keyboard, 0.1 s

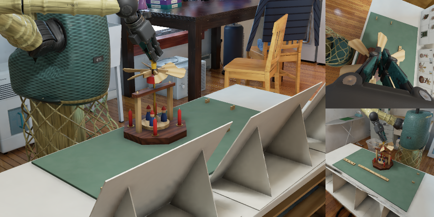R -35 388 1660, 40 82 40, 70 0 -71, 5. Base. Camera 702, -1 34 94, 100 2 0

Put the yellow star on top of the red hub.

> f2 x5
